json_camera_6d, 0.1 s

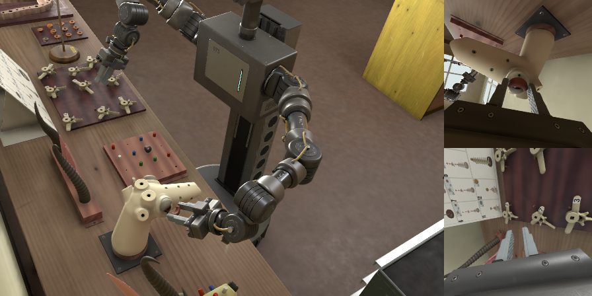R -462 -260 1625, -54 76 35, 55 1 84, 20. L -125 177 1179, -82 -9 57, -52 53 -67, 41. Base. Camera 1162, 13 -72 -68
{"right": {"position": [-0.462, -0.260, 1.625], "rotation": [-0.637, -0.645, 0.422, 0.547, 0.007, 0.837], "gripper": 0.020}, "left": {"position": [-0.125, 0.177, 1.179], "rotation": [0.240, 0.842, 0.483, -0.523, 0.531, -0.666], "gripper": 0.041}, "base": [0.000, 0.000, 0.000]}

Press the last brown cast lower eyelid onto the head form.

{"right": {"position": [-0.461, -0.260, 1.625], "rotation": [-0.637, -0.645, 0.422, 0.547, 0.007, 0.837], "gripper": 0.020}, "left": {"position": [-0.124, 0.178, 1.179], "rotation": [0.240, 0.842, 0.483, -0.523, 0.532, -0.666], "gripper": 0.031}, "base": [0.000, 0.000, 0.000]}
